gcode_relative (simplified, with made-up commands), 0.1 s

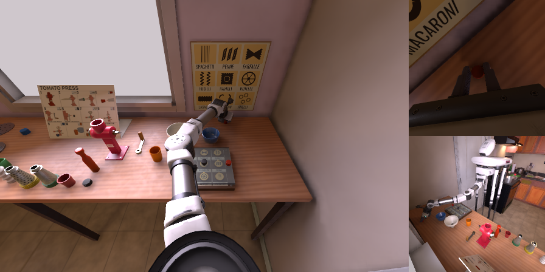R 1030 -140 27, 53 -30 -80, -50 -87 -1, 26. Base. Head 0 43. Camera 253 0 607, 73 0 -68, 0 -100 0

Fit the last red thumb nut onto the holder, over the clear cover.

G91 G1 X0.0 Y0.0 Z4.0 A0.0 B0.0 C0.0 S11.6
